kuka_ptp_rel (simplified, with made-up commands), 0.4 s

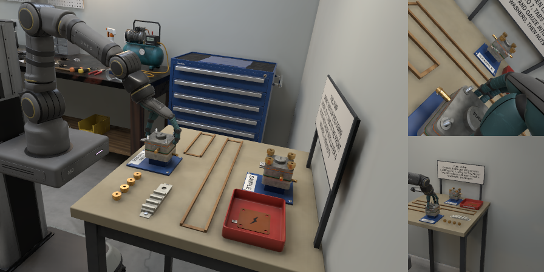R joints 13 -1 5 113 9 32 -15, 492 -35 86, 0 -1 -100, 100 0 0, 73, tips 13 -4 104, 18 82 105, 4 82 105. Torso joints 424. Base. Camera 788 -735 420, -22 89 -39, 96 28 9

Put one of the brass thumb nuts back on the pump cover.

PTP_REL {A1 0.92, A2 -2.31, A3 -1.47, A4 -3.62, A5 1.12, A6 6.23, A7 -2.17}
GRIP(80.6)
SET_thumb({thumb_x 0.0, thumb_y -1.8, thumb_z 0.0})
SET_index({index_x 0.0, index_y 1.7, index_z 0.0})
SET_middle({middle_x 0.0, middle_y 1.8, middle_z 0.0})
